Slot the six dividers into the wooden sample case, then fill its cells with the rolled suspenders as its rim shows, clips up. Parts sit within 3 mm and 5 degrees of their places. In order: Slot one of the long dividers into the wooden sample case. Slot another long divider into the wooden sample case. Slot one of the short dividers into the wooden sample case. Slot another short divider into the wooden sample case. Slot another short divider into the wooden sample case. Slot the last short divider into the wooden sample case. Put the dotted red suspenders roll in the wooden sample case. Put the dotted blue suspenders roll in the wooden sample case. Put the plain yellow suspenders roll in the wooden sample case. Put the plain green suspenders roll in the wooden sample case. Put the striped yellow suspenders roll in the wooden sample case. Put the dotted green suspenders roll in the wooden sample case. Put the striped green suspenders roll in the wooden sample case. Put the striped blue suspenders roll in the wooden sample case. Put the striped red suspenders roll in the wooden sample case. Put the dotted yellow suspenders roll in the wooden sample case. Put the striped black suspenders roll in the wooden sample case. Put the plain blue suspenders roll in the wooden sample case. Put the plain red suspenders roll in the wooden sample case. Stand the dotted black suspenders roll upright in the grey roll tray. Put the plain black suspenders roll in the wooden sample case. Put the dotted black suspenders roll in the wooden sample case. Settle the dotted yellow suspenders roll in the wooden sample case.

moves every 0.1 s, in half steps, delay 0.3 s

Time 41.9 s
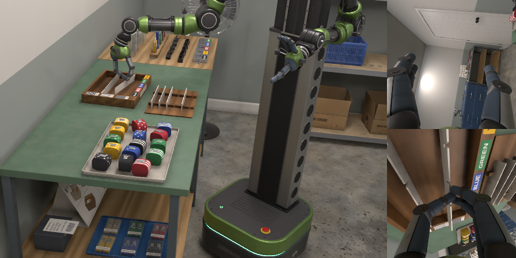C527 R445702760526593475595471491000t500500641i512505646m488505645e532633783 L589633646436482425489598486126t500575645i512426647m488426647e682622756

Rt500497503i500499500m500499500
R502500499
R502480499t500498502
R502462499t500500501i500496498m500496498
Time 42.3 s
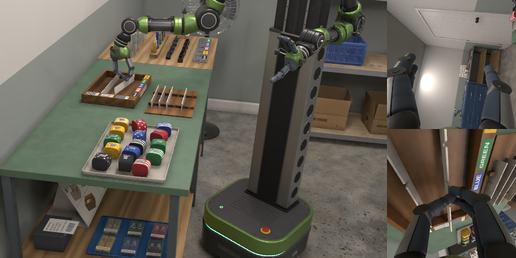C527 R445702760526593475595471491000t500500641i512504645m488504645e532633783 L589633646436482425489598486126t500575645i512426647m488426647e682622756

R502460499t500502499i500495498m500495498
R502472499t500503499i500495498m500495498
R504486501t500504498i500494497m500494497
Ri500494497m500494497
